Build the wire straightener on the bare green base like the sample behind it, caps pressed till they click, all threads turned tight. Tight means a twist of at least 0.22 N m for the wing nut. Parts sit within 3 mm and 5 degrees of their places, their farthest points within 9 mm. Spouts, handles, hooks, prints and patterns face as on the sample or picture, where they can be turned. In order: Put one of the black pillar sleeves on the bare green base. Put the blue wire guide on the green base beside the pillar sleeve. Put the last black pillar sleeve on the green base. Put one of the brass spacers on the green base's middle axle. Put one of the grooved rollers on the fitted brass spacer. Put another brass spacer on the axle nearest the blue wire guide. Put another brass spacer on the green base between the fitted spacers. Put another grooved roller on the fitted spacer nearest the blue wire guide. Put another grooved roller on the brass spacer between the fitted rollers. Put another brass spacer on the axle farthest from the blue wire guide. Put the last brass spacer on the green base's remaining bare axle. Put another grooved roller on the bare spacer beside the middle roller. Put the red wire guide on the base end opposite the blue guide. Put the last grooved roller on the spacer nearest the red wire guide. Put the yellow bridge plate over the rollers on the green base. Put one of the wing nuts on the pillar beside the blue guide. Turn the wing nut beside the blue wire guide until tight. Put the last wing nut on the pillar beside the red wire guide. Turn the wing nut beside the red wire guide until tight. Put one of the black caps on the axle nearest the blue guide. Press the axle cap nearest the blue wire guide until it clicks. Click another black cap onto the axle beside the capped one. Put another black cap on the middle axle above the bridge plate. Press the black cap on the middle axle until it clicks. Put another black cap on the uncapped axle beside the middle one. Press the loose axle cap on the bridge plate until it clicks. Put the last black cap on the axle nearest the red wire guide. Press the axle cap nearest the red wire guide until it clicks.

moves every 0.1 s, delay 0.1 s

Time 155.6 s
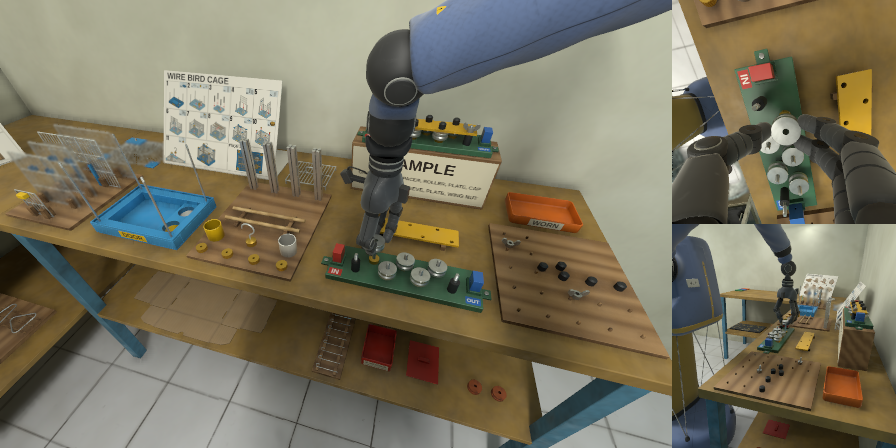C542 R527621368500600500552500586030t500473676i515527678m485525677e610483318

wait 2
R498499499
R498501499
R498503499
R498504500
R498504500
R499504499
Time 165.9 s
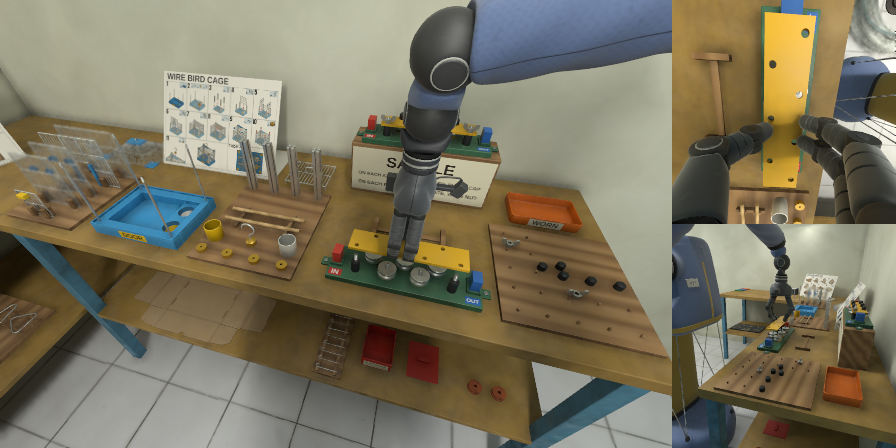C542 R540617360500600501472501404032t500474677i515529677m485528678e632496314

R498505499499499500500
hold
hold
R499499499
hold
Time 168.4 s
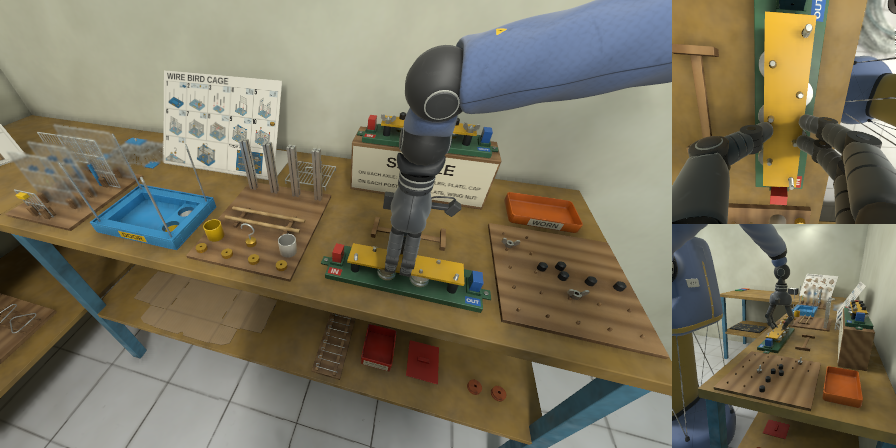C542 R540626360500600500473500404032t500474677i515529677m485528678e632502318

R499498500
hold
hold
hold
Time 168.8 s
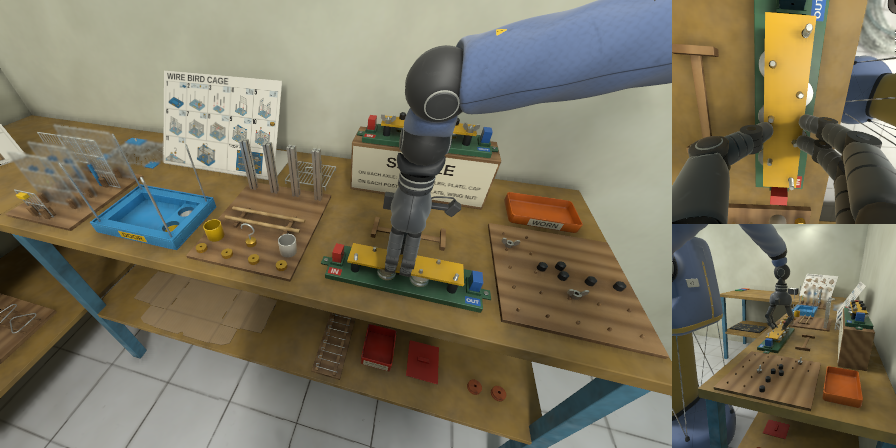C542 R540626360500600500473500404032t500474676i515529677m485528678e632502318

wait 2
R499499499t500518494i500489497m500485496
R499498499t500507497i500495499m500493498
Rt500495499i500502500m500502499
R499497499t500491500i500505500m500505499
Rt500490501i500506501m500506500
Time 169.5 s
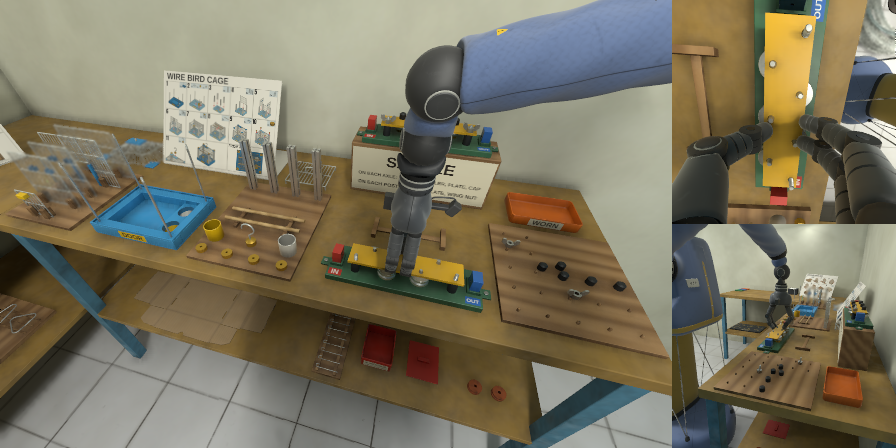C542 R540625360500600500473500404040t500469676i515531678m485531678e632501317

R499496500500501500500t500494501i500504501
R503490501500504500500m500502500
R510484503500508500500
R524485507500517500500
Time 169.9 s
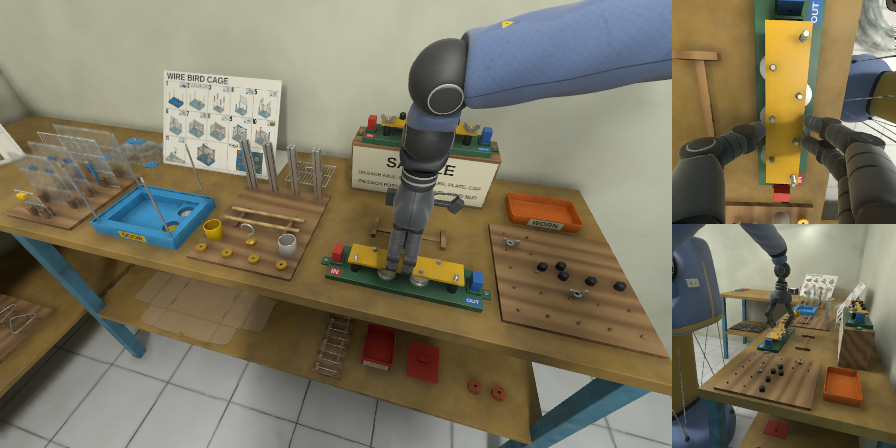C542 R543621361500600500464500407047t500465677i515534678m485534678e634500315

R537490511500526500500
R546495514500532500500e528503479
R548498516500535499500e521491477
R548498516500535499500e519492478
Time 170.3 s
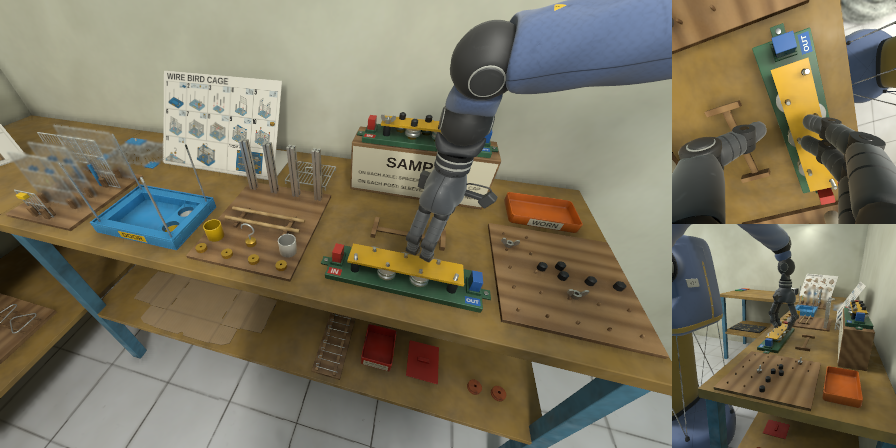C542 R560620366499600500430500429047t500465677i515534678m485534678e644499306

R548497515500535499500e523502480
R549498515500535499500e525510482
R550499515500535499500e523512484
R549500515500534499500e521513485
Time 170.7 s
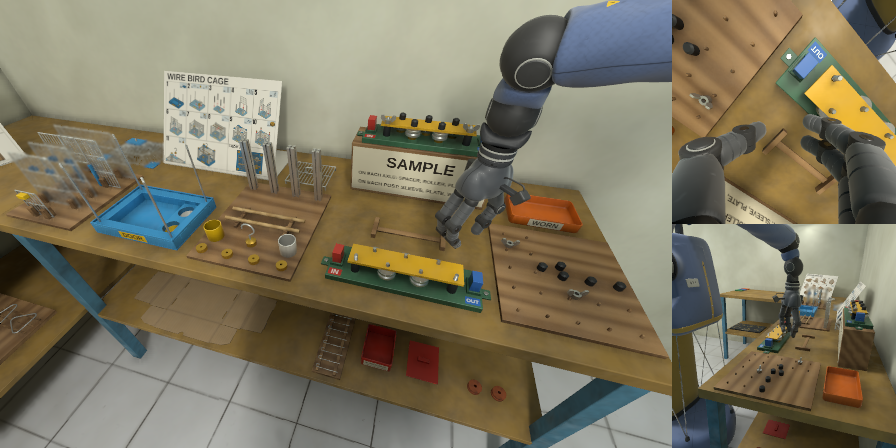C542 R584619374500600500402500480047t500465677i515534678m485534678e654501298

R549499515500534499500e515503485
R549500515500535499500e510496486
R548501515501534499500e511501488
R543508514501531499500e513513493
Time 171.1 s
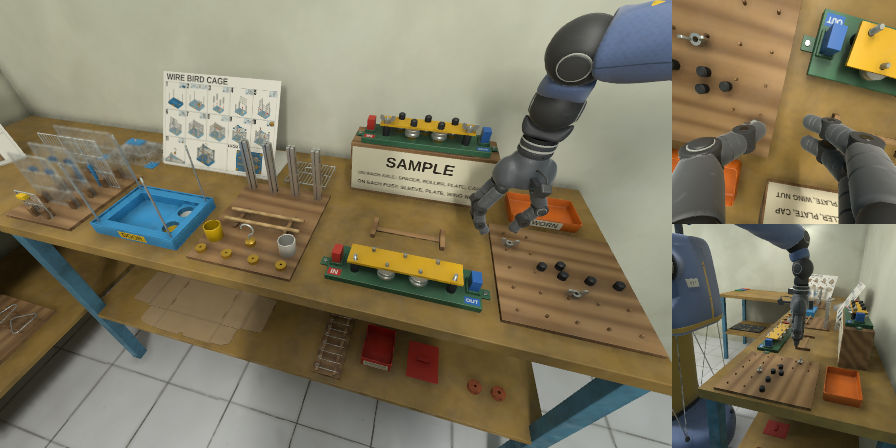C542 R603620379500600500403500524047t500465677i515534678m485534678e660502292

R535513512500527499500e511518498
R520516506500516499500e507516501
R506516502e504513503
R499510499501501499500e502508503
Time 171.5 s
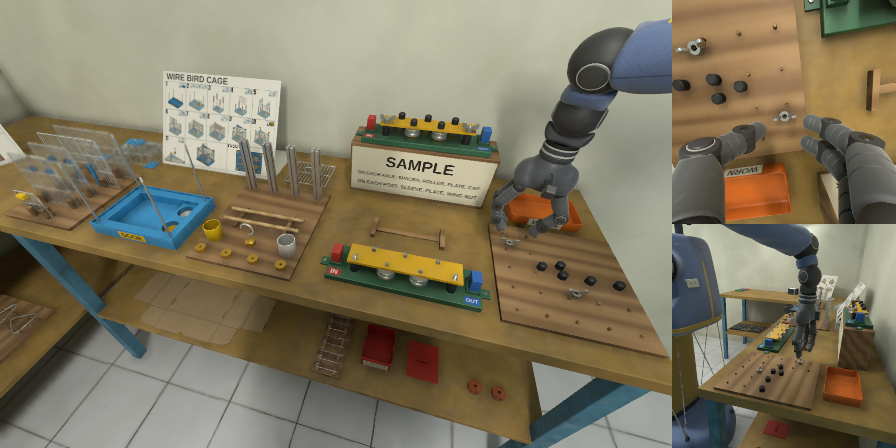C542 R613627383500600500412500548047t500465677i515534678m485534678e663507291

R498504499
hold
R498499500500499500500
hold
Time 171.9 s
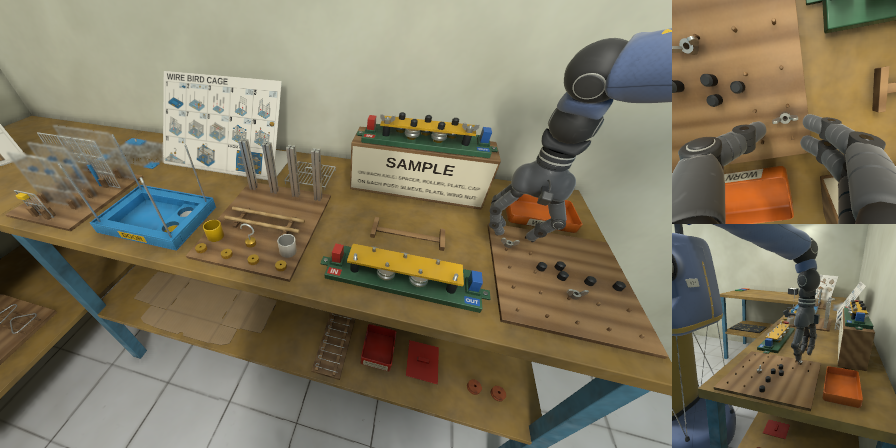C542 R613628383500600500412500548047t500465677i515534678m485534678e663508292

hold
R498505500
R498512500
R499516500
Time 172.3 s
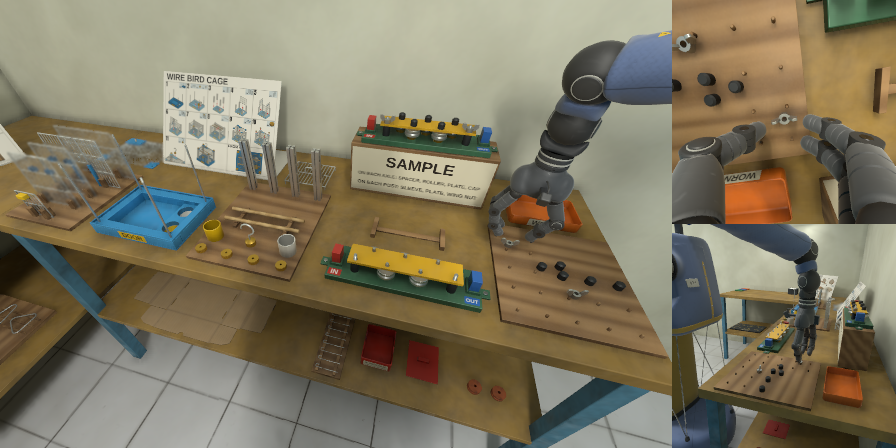C542 R613631383500600500412500548047t500465677i515534678m485534678e663510293

R499514500
R499509499
hold
hold
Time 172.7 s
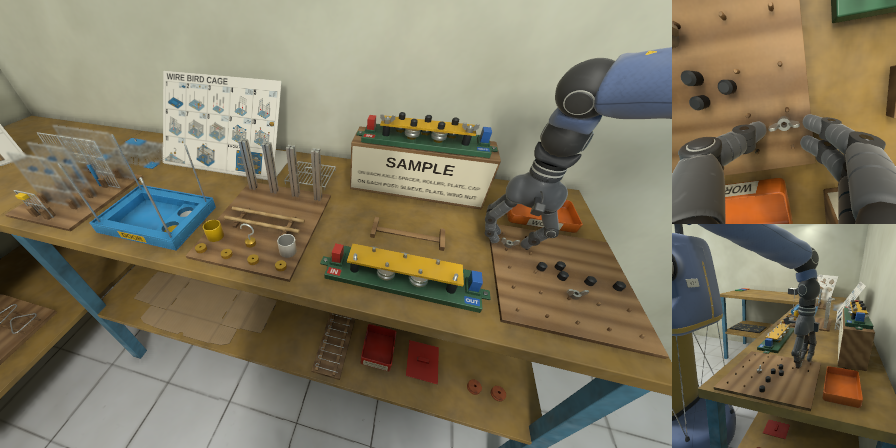C542 R613635383500600500412500548047t500465677i515534678m485534678e663513294

hold
Rt500504500i500495500m500497501
Rt500505500i500494500m500496501
Rt500505500i500494500m500495500
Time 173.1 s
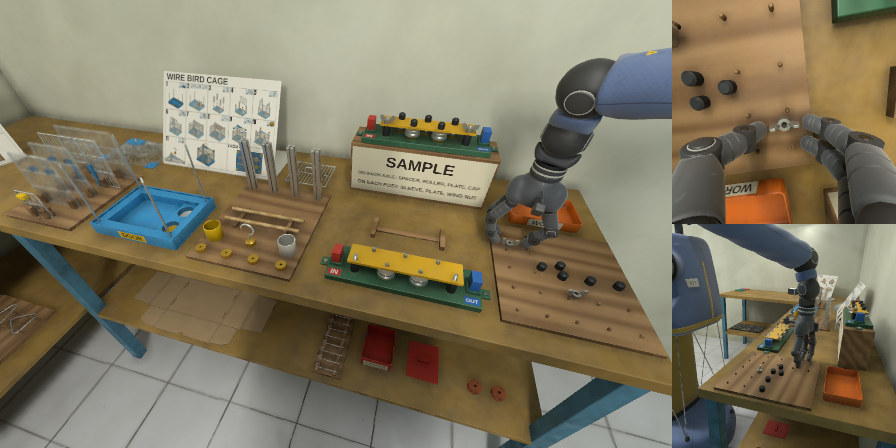C542 R613635383500600500412500548041t500468677i515531678m485532678e664513294

Rt500505500i500494500m500494500
Rt500505500i500494500m500494500
Rt500500499i500499500m500495500
Rt500499500i500500499m500494500
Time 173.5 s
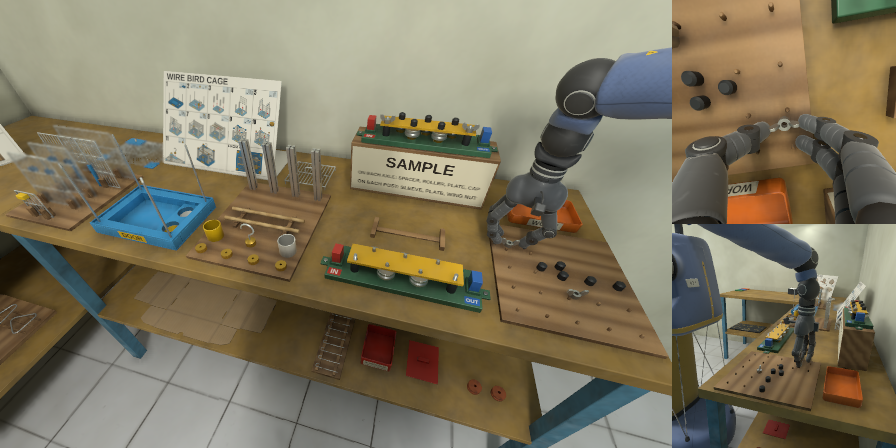C542 R613635383500600500412500548034t500470677i515528679m485525678e664513294

Rm500494500
Rm500494500
Rm500494500
Rm500494500
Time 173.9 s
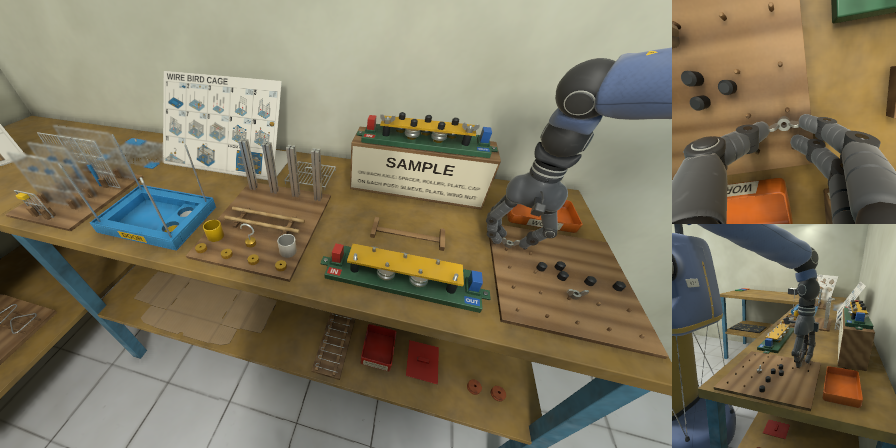C542 R613635383500600500412500548032t500469677i515529678m485519678e664513294

Rm500494500
Rm500494500
Rm500494500
Rm500494500
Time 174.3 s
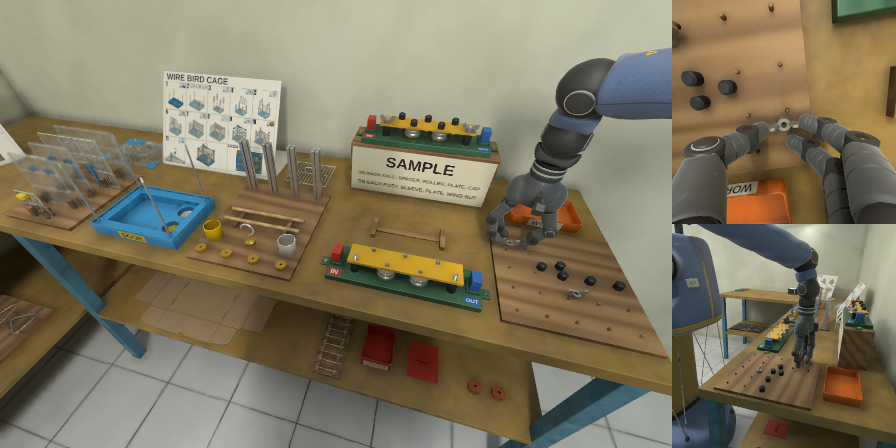C542 R613635383500600500412500548029t500469677i515529678m485512679e664513294

Rt500503499i500499500m500499499
Rt500506498i500497499m500498498
Rt500508498i500494499m500497498
R498497499t500508498i500493498m500496498
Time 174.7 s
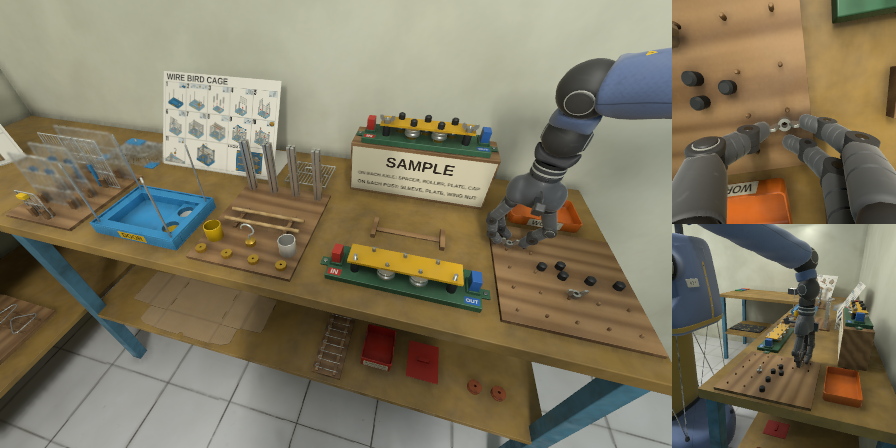C542 R613635383500600500412500548023t500472676i515529678m485508677e664513294

R498488499i500492498
R498478499500498500500i500491497m500498499
R495466497500491500500e496481493
R491459494500483500500i500491498e493474492
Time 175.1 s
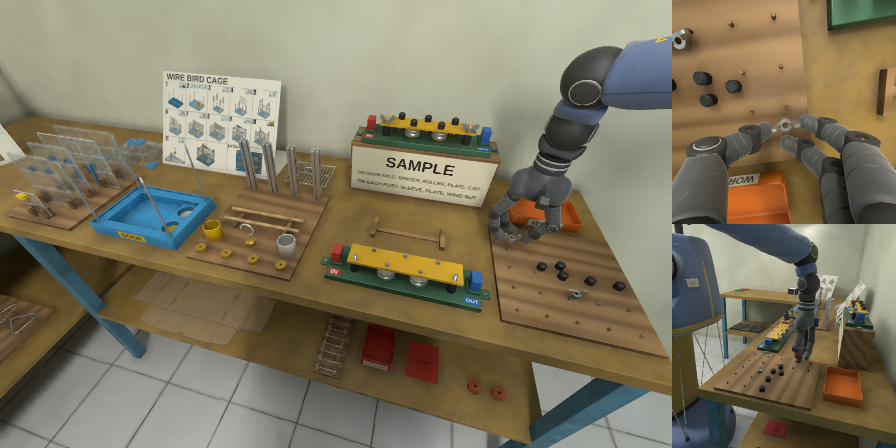C542 R612627382500600500410500543022t500473676i515529678m485505676e663508291

R482458488500474500500e492472491
R474463482500469500500e492474491
R467473477500467500500e492478493
R463483473499466500500
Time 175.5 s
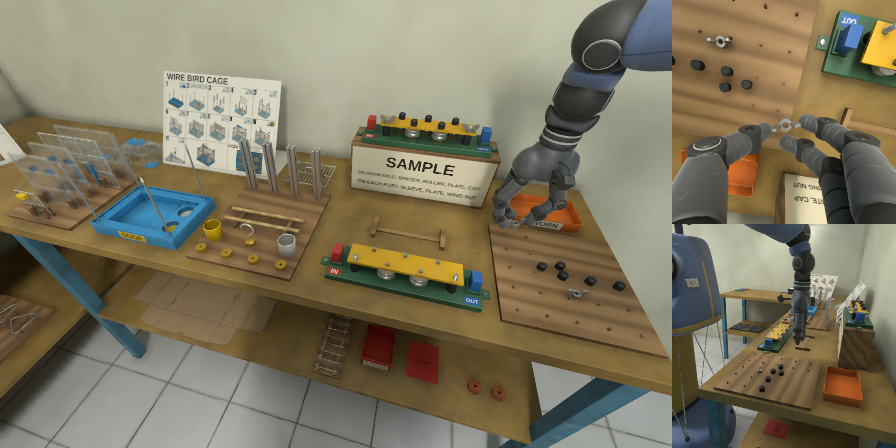C542 R601612374500600501400500495022t500473676i515529678m485505676e660496287

R460492471499466500500
R459496471500466500500
R458499470500466500500e490490503
R458500470499466500500e488489505
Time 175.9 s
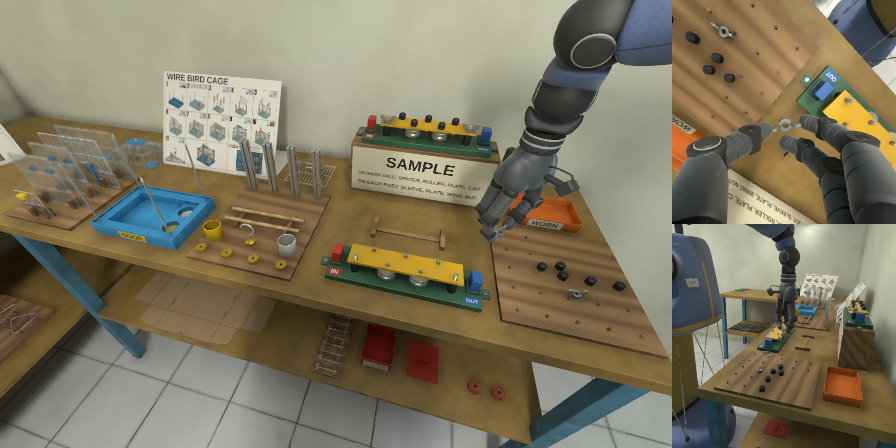C542 R586611364501600501412501453022t500473676i515529678m485505676e656490287

R458500471499466500500e489491506
R460503471499467501500e489494508
R464509474499470501500
R470513479500474501500
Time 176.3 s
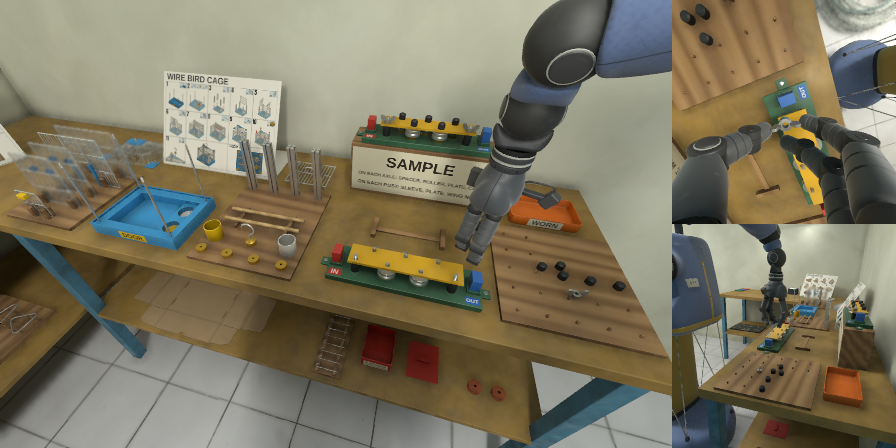C542 R570613352501600500444501417022t500473676i515529678m485505676e650486291

R482516487500484501500
R493516495
R498511499
R499504500
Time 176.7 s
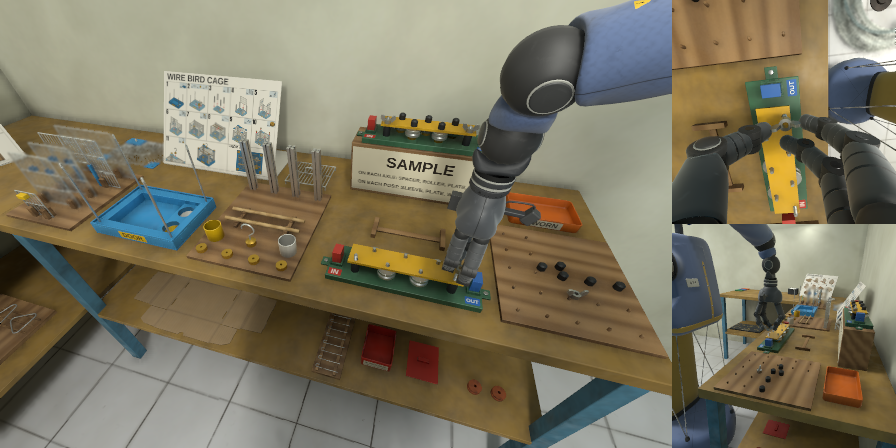C542 R565619349500600500456500410022t500473676i515529678m485505676e649489295

hold
hold
R499499499
R499501500
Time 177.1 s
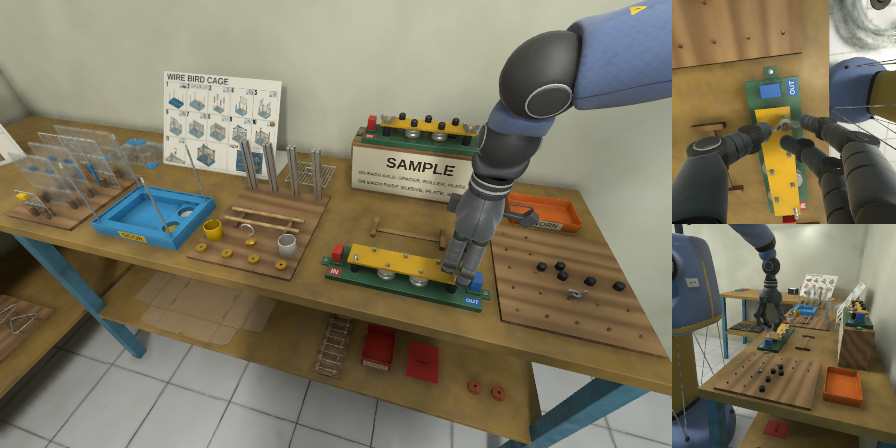C542 R565620349500600500456500410022t500473676i515529678m485505676e649490295

R499503500t500505499i500490497
R499503500
R499503499
R499504499
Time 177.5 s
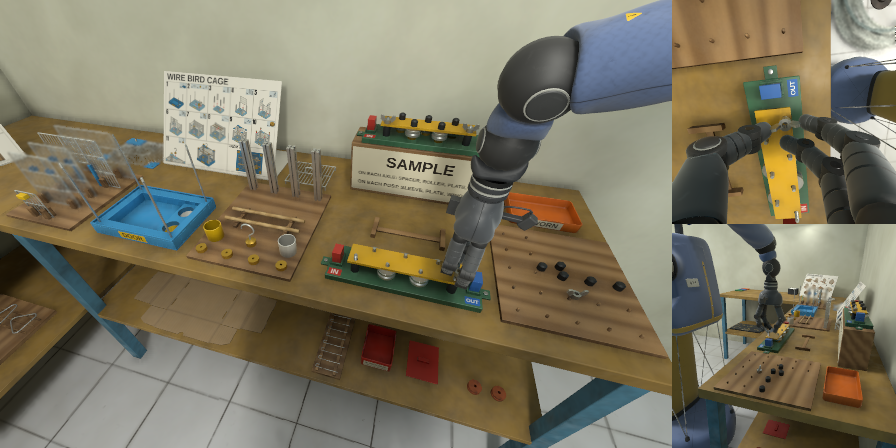C542 R565622349500600500456500410022t500472676i515528678m485505676e649491296

R499504499e497501502
R499504499e497501502
R498503499e500504502
R499504500
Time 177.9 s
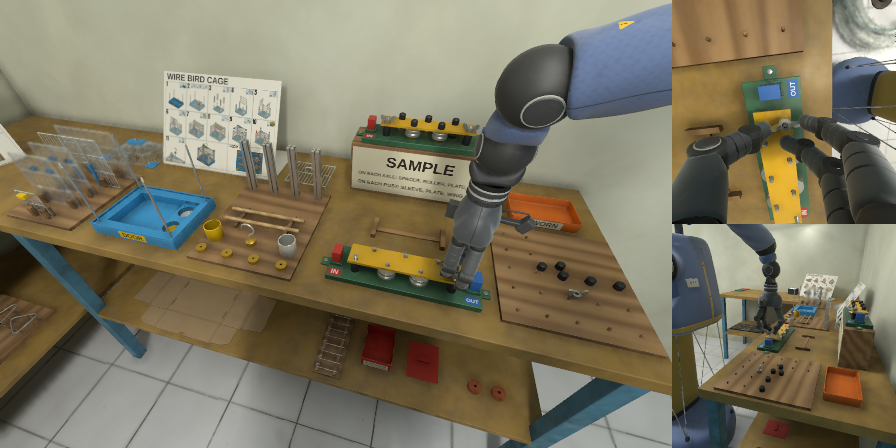C542 R565623349500600500456500410022t500472676i515528678m485505676e649491297

R499504500
hold
R499498499
hold
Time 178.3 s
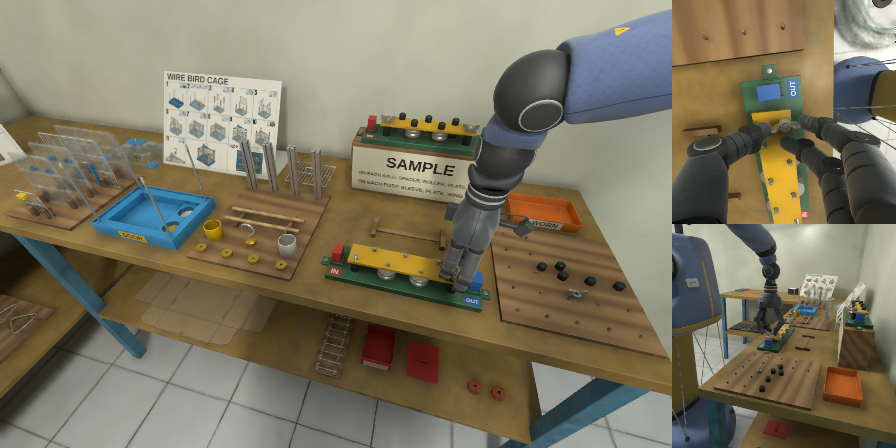C542 R565624349500600500456500410022t500473676i515528678m485505676e649492297

hold
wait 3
R500499500500508499500
R500500501500518499500
R500500501500528500500
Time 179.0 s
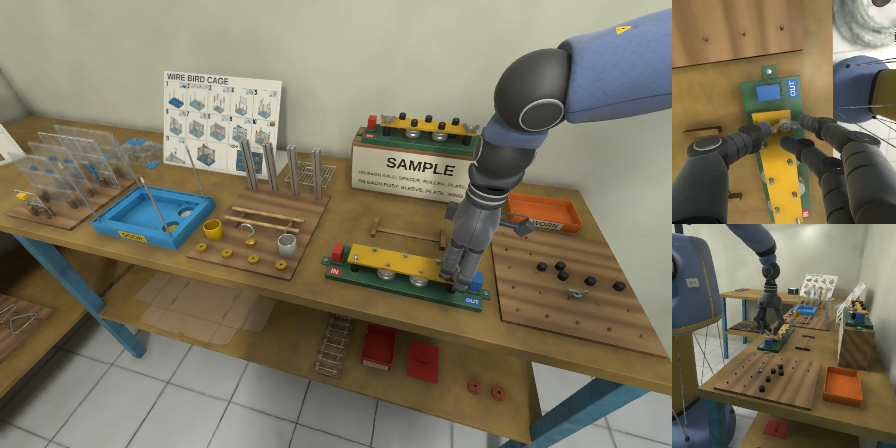C542 R565624349500600500446500416022t500473677i515528678m485505676e649492297

R501499501500535500500e506507500
R502499501500538500500
R501499500500537500500
R501500500500531500500e504506499
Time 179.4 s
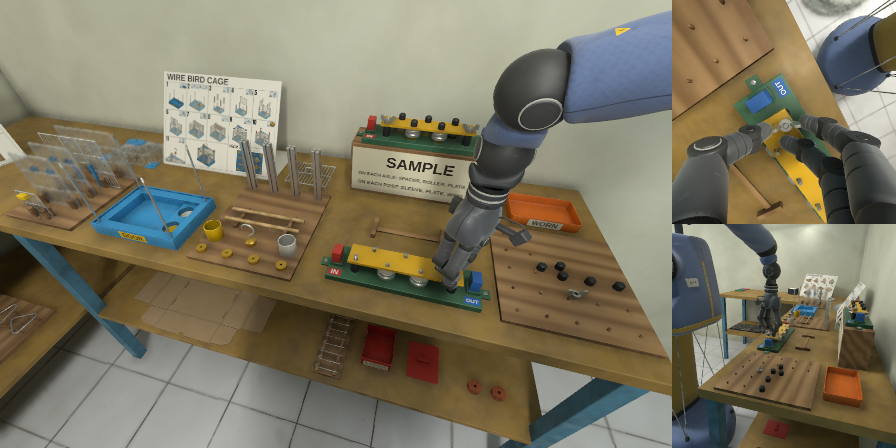C542 R566624350500600500414500449022t500473676i515529678m485505676e651496297

R501500500500524500500
R500499499500513500500
hold
hold
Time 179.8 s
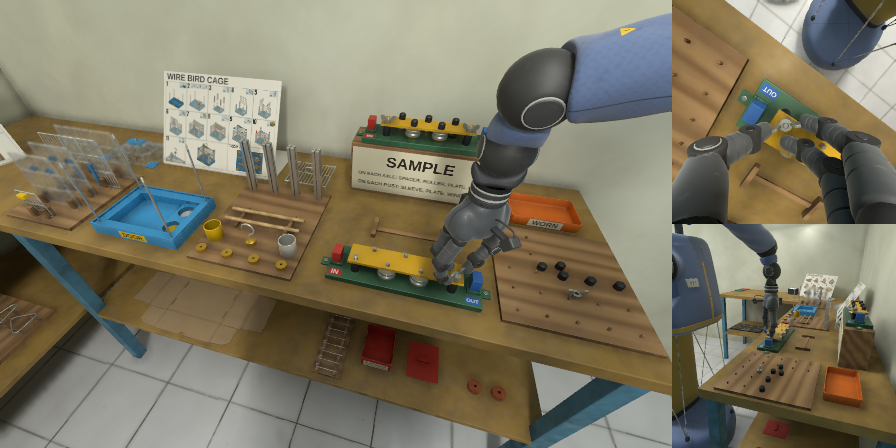C542 R567624350500600500403500476022t500473676i515529678m485505676e652496297

R499499499500500499500t500504499i500492498
Rt500501500i500497500
Rt500499500i500501500m500501500
Rt500498500i500502500m500503500
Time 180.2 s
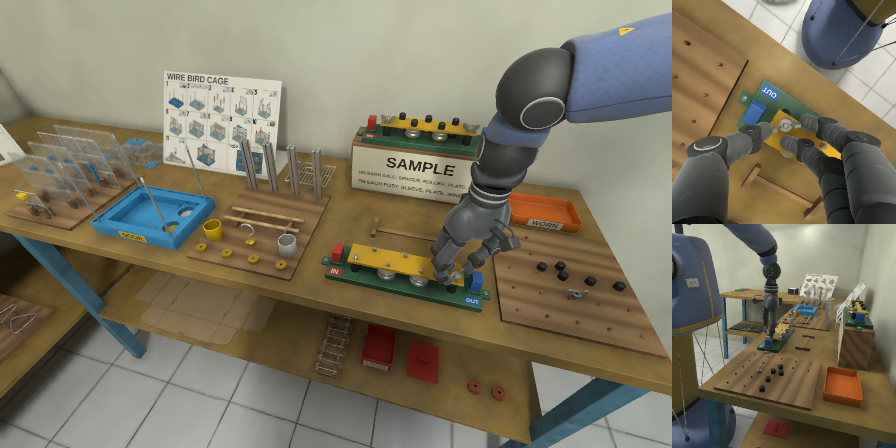C542 R567624350500600500403500476022t500473677i515530678m485505676e652496297

Rt500497500i500503500m500504500
Rt500496500i500504500m500505500
R498499500t500490500i500510500m500521502
Rt500493500i500508500m500525502
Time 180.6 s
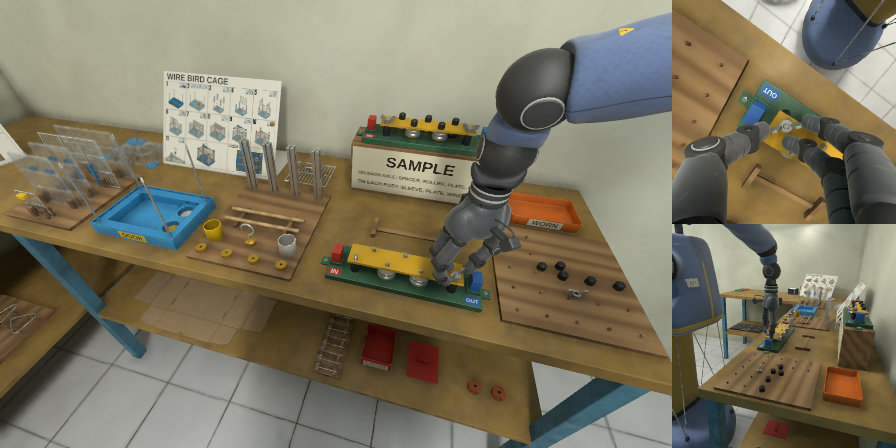C542 R567624350500600500403500476035t500467677i515535678m485513676e651496297

Rt500496500i500503500m500521502
Ri500497500m500512501
hold
hold
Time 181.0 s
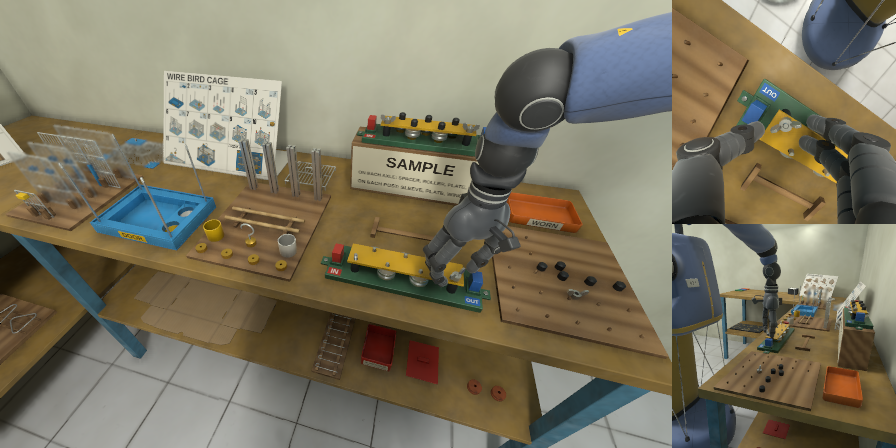C542 R567624350500600500403500476050t500463677i515537678m485534678e651496297

R498498500500499500500
R492499503500492500500
R486500505500485500500
R482500502500482500500
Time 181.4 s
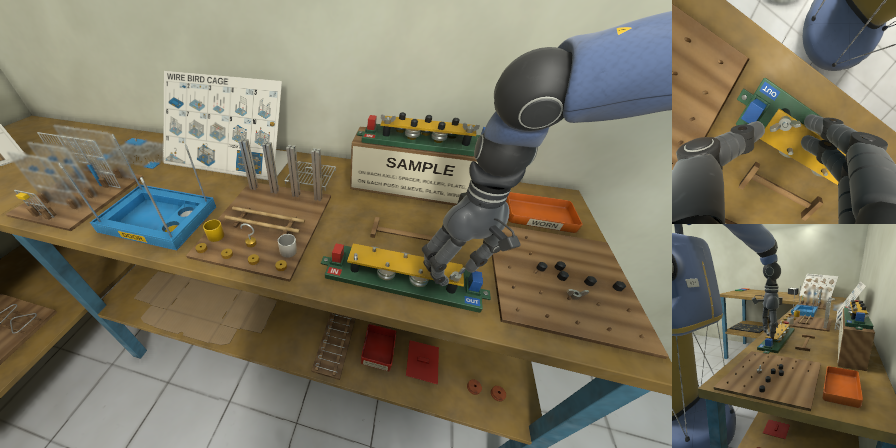C542 R565624351500600500405500468050t500463677i515536678m485535678e649496300

R483499496500481500500
R493499490500481500500e498496499
R504498488500481500500e506496491
R512498485500482500500e514498485
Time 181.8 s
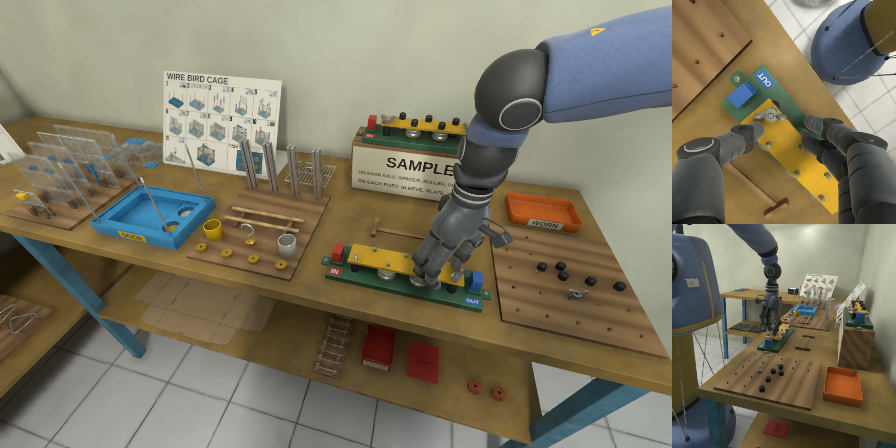C542 R561625348500600500418500443050t500463677i515536678m485535678e648494300

R516499482500482500500e518499481
R513499478500481500500e516499482
R506499475500481500500e513499485
R498499477500482500500e506498492
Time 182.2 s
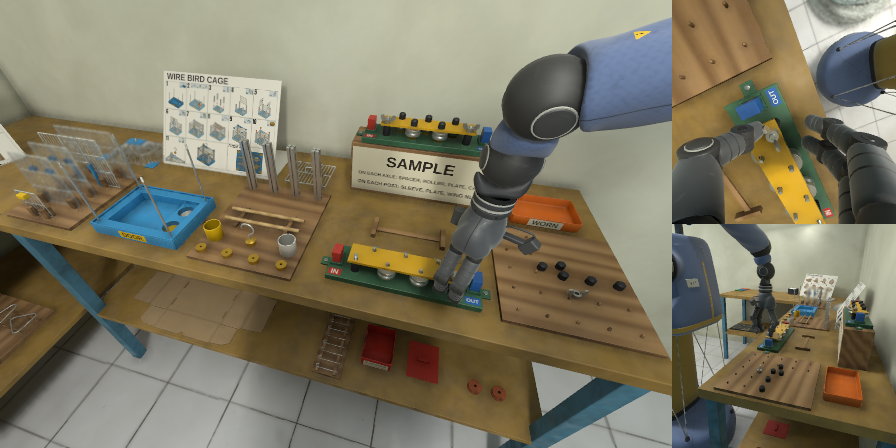C542 R566624341500600500437500423051t500462677i515536678m485535678e653492293

R492499481500482500500
R487498487499481500500t500503499
R484499493499481500500
R485499502500482500500t500504499
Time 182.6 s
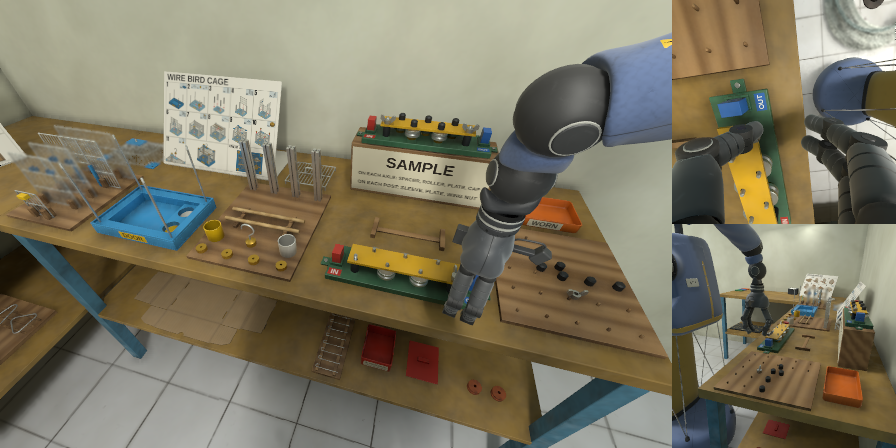C542 R563625334500600500460500408051t500462677i515536678m485535678e651491294

R488499509500482500500
R493499516500483500500e492499507
R499499519500486500500
R505499519500491500500t500497501
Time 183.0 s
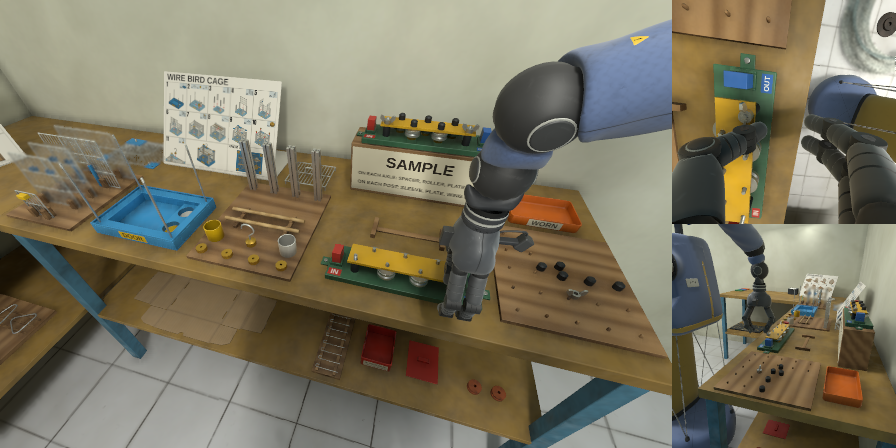C542 R560624338500600500485500401046t500467676i515536678m485535678e648490297

R511499516t500496501
R515499511t500495502
R518499504
R518499496t500496501
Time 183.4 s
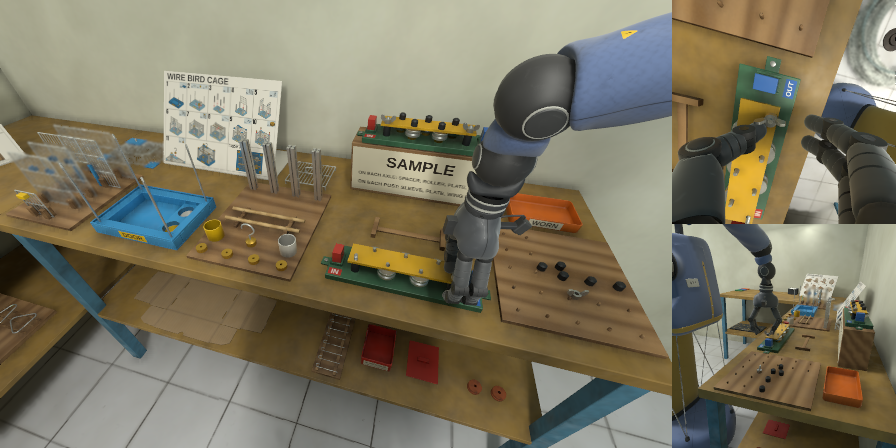C542 R565624344500600499490499400049t500464677i515536678m485535678e651492295

R516499490t500498500e514500484
R510499484
R504498480t500501499
R496499480t500503499
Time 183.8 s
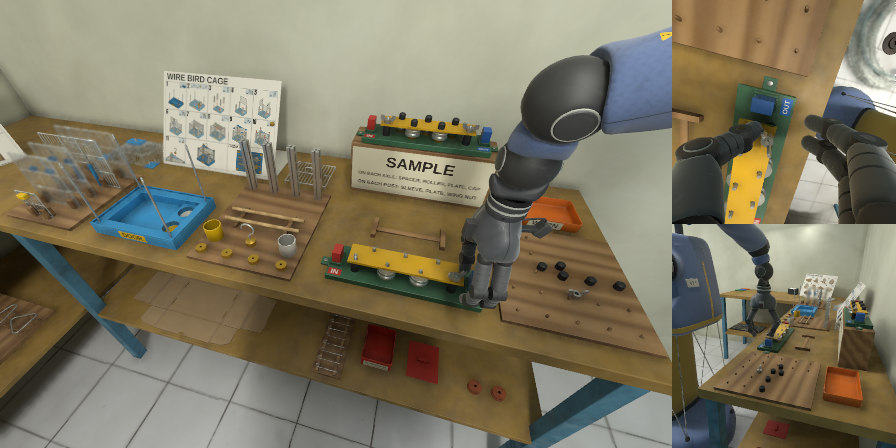C542 R571624340500600500490500400054t500459677i515536678m485535678e656491289

R490499482t500504499
R483499487t500505499
R480499493t500505499
R478499501t500504500e487498514
